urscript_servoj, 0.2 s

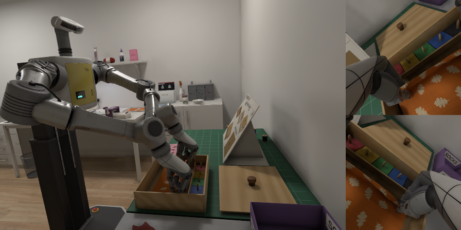R joints 53 65 -76 93 56 -48 53, 675 -393 32, -21 0 -98, 98 0 -21, 0, tips 17 43 135, 18 58 136, 7 48 68, -11 47 60. L joints 76 -3 -87 54 53 -67 82, 677 -192 34, -21 1 -98, -98 0 21, 0, tips 17 -41 135, 18 -56 136, 7 -48 68, -11 -46 60. Torso joints 743. Base. Camera 820 -1007 430, -21 96 -21, 98 20 -8
servoj([0.9185, 1.1360, -1.3287, 1.6212, 0.9733, -0.8353, 0.9231]) # right
rq_move(255) # right
set_thumb([0.017, 0.043, 0.135]) # right
set_index([0.018, 0.058, 0.136]) # right
set_middle([0.007, 0.048, 0.068]) # right
set_ring([-0.011, 0.047, 0.060]) # right
servoj([1.3203, -0.0474, -1.5117, 0.9471, 0.9206, -1.1702, 1.4320]) # left
rq_move(255) # left
set_thumb([0.017, -0.041, 0.135]) # left
set_index([0.018, -0.056, 0.136]) # left
set_middle([0.007, -0.048, 0.068]) # left
set_ring([-0.011, -0.046, 0.060]) # left
set_torso([0.743])
set_base([0.000, 0.000, 0.0000])

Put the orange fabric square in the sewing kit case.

servoj([0.9195, 1.1363, -1.3285, 1.6213, 0.9749, -0.8364, 0.9224]) # right
set_thumb([0.016, 0.037, 0.133]) # right
set_index([0.017, 0.064, 0.134]) # right
set_middle([0.007, 0.046, 0.077]) # right
set_ring([-0.011, 0.046, 0.067]) # right
servoj([1.3336, -0.0443, -1.5367, 0.9517, 0.9436, -1.1583, 1.4445]) # left
rq_move(254) # left
set_thumb([0.016, -0.037, 0.134]) # left
set_index([0.016, -0.066, 0.136]) # left
set_middle([0.007, -0.047, 0.077]) # left
set_ring([-0.011, -0.043, 0.068]) # left
set_base([0.000, 0.000, -0.0005])
